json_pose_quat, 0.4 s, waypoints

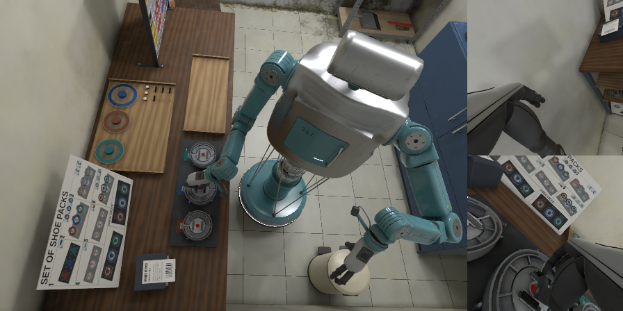R 433 -321 40, 3 -4 -100, 49 -87 5, 0, tips 18 36 106, 19 55 108, 7 45 63. L 445 251 270, 0 0 -100, -100 0 0, 96, tips 15 12 123, 21 -106 124, 4 -106 125. Base. Camera 724 -82 1176, -40 -14 -90, -52 85 9
{"right": {"position": [0.433, -0.321, 0.040], "rotation": [0.025, 0.967, 0.255, 0.007], "gripper": 0.000, "thumb": [0.018, 0.036, 0.106], "index": [0.019, 0.055, 0.108], "middle": [0.007, 0.045, 0.063]}, "left": {"position": [0.445, 0.251, 0.270], "rotation": [0.000, -0.707, 0.707, 0.000], "gripper": 0.096, "thumb": [0.015, 0.012, 0.123], "index": [0.021, -0.106, 0.124], "middle": [0.004, -0.106, 0.125]}, "base": [0.000, 0.000, 0.000]}

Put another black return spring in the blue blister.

{"right": {"position": [0.434, -0.321, 0.030], "rotation": [0.025, 0.967, 0.254, 0.008], "thumb": [0.018, 0.041, 0.103], "index": [0.020, 0.050, 0.105]}}
